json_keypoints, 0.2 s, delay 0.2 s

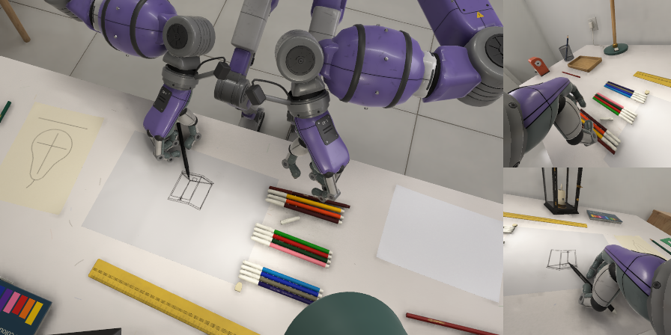R 520 -66 -3, 17 30 -94, 87 -49 0, 5, tips 17 31 107, 18 60 108, 6 44 74, -10 40 66. L 548 174 74, 27 -11 -96, -48 -88 -4, 18, tips 17 -24 106, 17 -70 108, 6 -44 74, -10 -40 66. Camera 884 179 795, -42 -12 -90, -32 95 2
{"right": {"points": [499.6, -102.0, 109.1, 509.0, -59.5, -3.4, 531.1, -71.9, -3.4], "thumb": [17.3, 31.4, 106.6], "index": [18.1, 59.7, 108.2], "middle": [6.0, 43.8, 74.2], "ring": [-10.2, 39.9, 66.4]}, "left": {"points": [516.1, 187.1, 189.2, 538.8, 157.7, 73.5, 557.1, 190.9, 74.9], "thumb": [16.5, -23.7, 106.4], "index": [17.0, -69.6, 107.6], "middle": [6.1, -43.7, 74.4], "ring": [-9.8, -40.3, 66.0]}}

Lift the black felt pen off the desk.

{"right": {"points": [499.7, -102.0, 108.9, 511.4, -60.7, -3.6, 528.8, -70.6, -3.6], "thumb": [17.2, 36.4, 106.7], "index": [18.7, 51.8, 108.3], "middle": [6.0, 43.9, 74.9]}, "left": {"points": [516.2, 187.1, 189.1, 538.9, 157.8, 73.5, 557.0, 190.8, 74.8], "thumb": [16.6, -22.9, 105.6], "index": [16.9, -69.0, 107.7], "middle": [6.1, -43.0, 74.6], "ring": [-9.8, -40.3, 65.9]}}
